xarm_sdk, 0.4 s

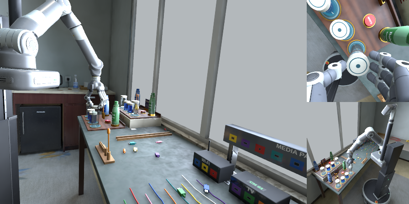R 254 469 173, 3 0 -100, 99 -14 3, 54, tips 0 -39 176, 30 35 177, 0 38 178, -30 35 177. Base. Camera 628 -779 421, 3 99 -15, 100 -2 8
arm.set_servo_cartesian([254.1, 469.1, 173.3, 178.1, 0.0, 81.8])
arm.set_gripper_position(300)
arm.move_thumb(0.0, -39.0, 175.6)
arm.move_index(30.3, 34.8, 177.4)
arm.move_middle(0.0, 38.0, 178.1)
arm.move_ring(-30.3, 35.1, 177.4)
base.move(0.0, 0.0, 0.0)

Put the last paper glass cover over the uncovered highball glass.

arm.set_servo_cartesian([252.9, 470.3, 171.1, 178.3, -0.2, 81.8])
arm.set_gripper_position(217)
arm.move_thumb(0.0, -36.8, 174.9)
arm.move_index(30.3, 34.4, 177.4)
arm.move_middle(0.0, 35.4, 177.6)
arm.move_ring(-30.3, 34.8, 177.3)
base.move(-0.1, 0.0, 0.0)
